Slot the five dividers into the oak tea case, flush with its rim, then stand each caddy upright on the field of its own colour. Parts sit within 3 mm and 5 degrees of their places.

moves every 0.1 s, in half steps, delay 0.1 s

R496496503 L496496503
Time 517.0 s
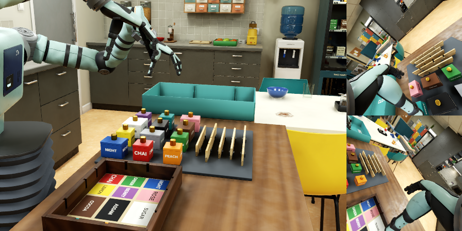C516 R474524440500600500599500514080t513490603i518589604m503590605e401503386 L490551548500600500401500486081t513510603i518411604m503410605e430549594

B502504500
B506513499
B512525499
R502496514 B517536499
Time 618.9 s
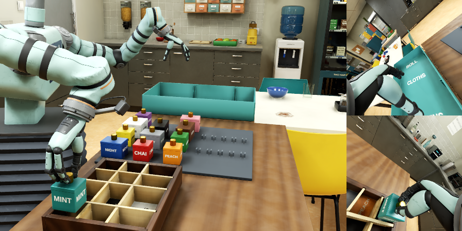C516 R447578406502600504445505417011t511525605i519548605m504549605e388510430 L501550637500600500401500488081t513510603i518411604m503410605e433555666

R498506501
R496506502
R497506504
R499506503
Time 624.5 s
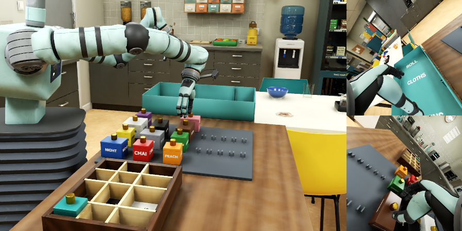C516 R509584541500600500453500412036t512515604i520564605m505564605e467519516 L501550637500600500401500488081t513510603i518411604m503410605e432554667

hold
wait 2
R497498495
hold
R497498495
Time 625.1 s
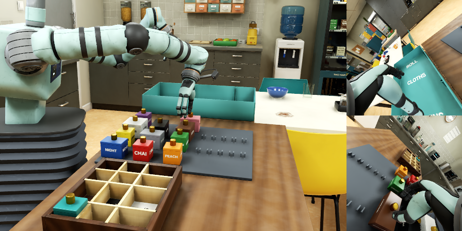C516 R510584541500600500453500412036t512515604i520564605m505564605e467519515 L501550637500600500401500488081t513510603i518411604m503410605e432554667

hold
hold
R496506500t500503500i500498500m500498500
R494514501t500505500i500496500m500496500
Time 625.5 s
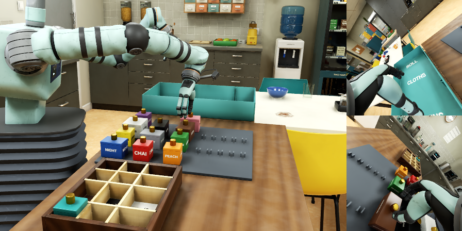C516 R510584540500600500453500412036t512515604i520564605m505564605e467519515 L501550637500600500401500488081t513510603i518411604m503410605e432554667

R494522501t500505500i500496500m500496500
R496528500t500505500i500496500m500496500
R497522499t500504500i500496500m500496500
R496512497t500504500i500496500m500496500
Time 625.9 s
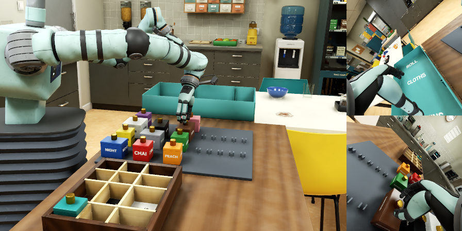C516 R509590541500600500453500412026t512520605i520559605m505559605e467523516 L501550637500600500401500488081t513510603i518411604m503410605e432554667

R496504497t500504500i500496500m500496500
Rt500504500i500496500m500496500
Rt500504500i500496500m500496500
Rt500505500i500496500m500496500
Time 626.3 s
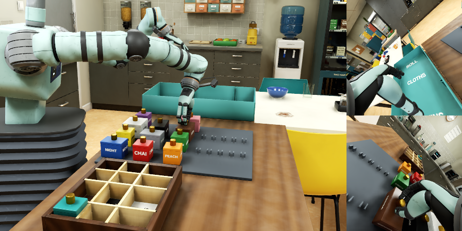C516 R509591541500600500453500412017t513525605i520554605m505554605e467524516 L501550637500600500401500488081t513510603i518411604m503410605e432554667

Rt500505500i500496500m500496500
Rt500507499i498497500m499496500
Rt501512497i498493498m499493497
Rt500513497
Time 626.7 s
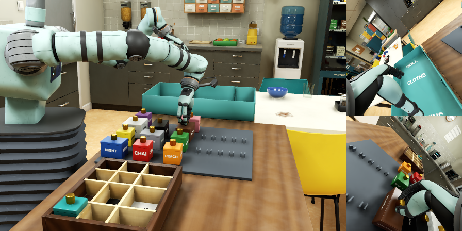C516 R509591541500600500453500412012t512527605i519552606m504551605e467524516 L501550637500600500401500488081t513510603i518411604m503410605e432554667

Rt500513496
Rm500496498
hold
hold
hold
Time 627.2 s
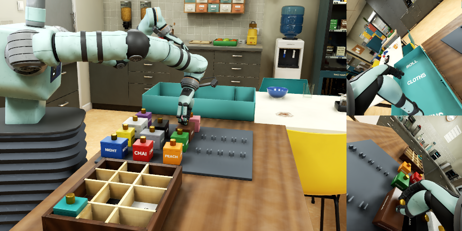C516 R509591541500600500453500412010t512528605i519552606m504550605e467524516 L501550637500600500401500488081t513510603i518411604m503410605e432554667

hold
hold
R496470495
R494440492
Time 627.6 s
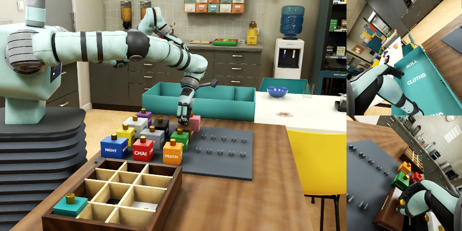C516 R509591541500600500453500412010t512529605i519552606m503550605e467524516 L501550637500600500401500488081t513510603i518411604m503410605e432554667

R487418477e499450470
R476406458
R465414435
R457430417
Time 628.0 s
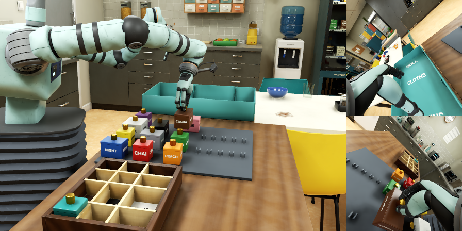C516 R507575537500600500453501412010t511529605i519552606m503550605e467512508 L501550637500600500401500488081t513510603i518411604m503410605e432554667

R450450402
R444466394498500501500
R442478390
R440488387499500503500
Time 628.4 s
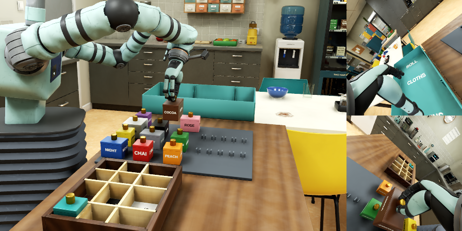C516 R497564516501600500454501411010t511529605i519552606m503550605e461500484 L501550637500600500401500488081t513510603i518411604m503410605e432554667

R440494385
R439496383
R439498383
R440498385
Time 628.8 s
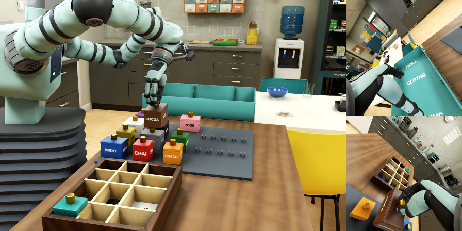C516 R484562491501600501454501411010t511529605i519552606m503550605e447497461 L501550637500600500401500488081t513510603i518411604m503410605e432554667

R438498386498498501500
R438498386
R440498387
R441500388
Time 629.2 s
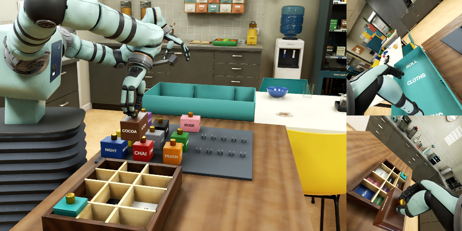C516 R471563466501600501455501411010t511529605i519552606m503550605e427498443 L501550637500600500401500488081t513510603i518411604m503410605e432554667

R444506394499500503500
R445512400
R449518409e422538479
R455522417e433516489
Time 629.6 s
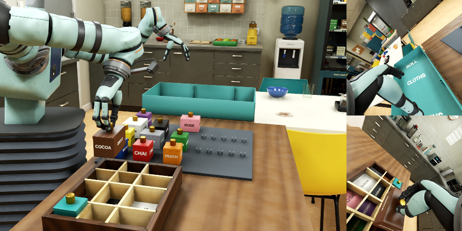C516 R459565443500600502455502411010t511529605i519552606m503550605e404508431 L501550637500600500401500488081t513510603i518411604m503410605e432554666

R465524435e454504497
R476526458e473500499
R484524475e489498501
R490520487
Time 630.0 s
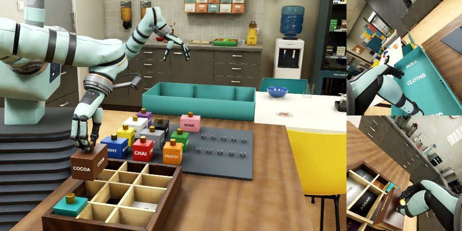C516 R452571428500600501455501411010t511529605i519552606m503550605e393511430 L501550637500600500401500488081t513510603i518411604m503410605e433555666

R493516494
R496510497
R498504501
R499502503
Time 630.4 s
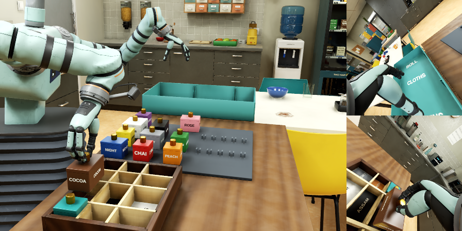C516 R451575426500600501455501411010t511529605i519552606m503550605e392511430 L501550637500600500401500488081t513510603i518411604m503410605e433555666

hold
R496496502e505492502
R496496502
hold
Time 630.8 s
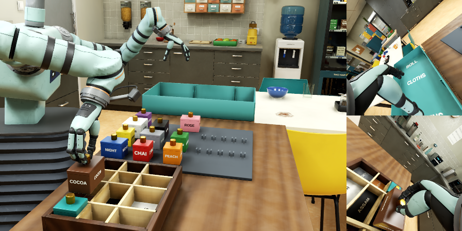C516 R451576426500600501455500411010t511529605i519552606m503550605e393510430 L501550637500600500401500488081t513510603i518411604m503410605e433555666

hold
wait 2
R497496504
R498494505
hold
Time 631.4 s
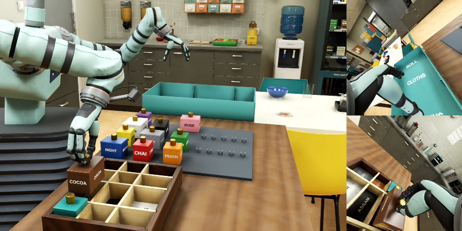C516 R451576426500600501455500411010t511529605i519552606m503550605e393510430 L501550637500600500401500488081t513510603i518411604m503410605e433555666

hold
hold
R498502501496502500500
R496506502494504501500
R496512502496504502500
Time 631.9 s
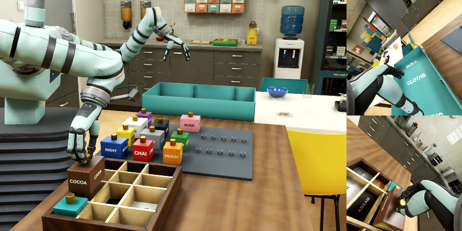C516 R451577426500600499454499411010t511529605i519552606m503550605e394510430 L501550637500600500401500488081t513510603i518411604m503410605e433555666

R498516501
R498520501
R496522502
R496522502
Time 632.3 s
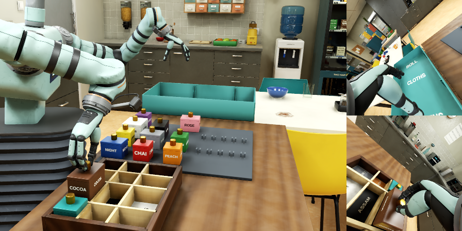C516 R451581426499600498453497412010t511529605i519552606m503550605e396510430 L501550637500600500401500488081t513510603i518411604m503410605e433555666

R499520503
R497520504
R496518502
R498512501
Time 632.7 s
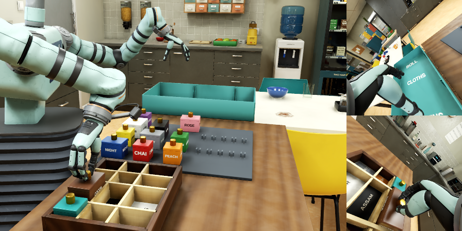C516 R451587427499600498453497412010t511529605i519552606m503550605e399510430 L501550637500600500401500488081t513510603i518411604m503410605e433555666

R498506501
hold
hold
hold
